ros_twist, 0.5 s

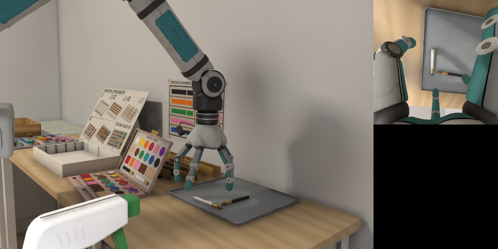R 618 -46 69, 0 0 -100, 84 -54 0, 133, tips 0 -73 147, 113 -36 129, 44 60 147, -44 61 147, -113 -37 129. Base. Camera 178 -809 347, 44 88 -15, 90 -44 2

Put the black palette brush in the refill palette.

twist: {linear: {x: 0.032, y: -0.026, z: -0.028}, angular: {x: 0.00, y: 0.01, z: -0.57}}
gripper: {position: 0.100}
thumb: {thumb_x: 0.000, thumb_y: 0.021, thumb_z: -0.001}
index: {index_x: 0.000, index_y: 0.000, index_z: 0.000}
middle: {middle_x: -0.021, middle_y: -0.026, middle_z: 0.000}
ring: {ring_x: 0.020, ring_y: -0.025, ring_z: 0.000}
little: {little_x: 0.000, little_y: 0.000, little_z: 0.000}
cmd_vel: {linear: {x: 0.000, y: 0.000}, angular: {z: 0.000}}
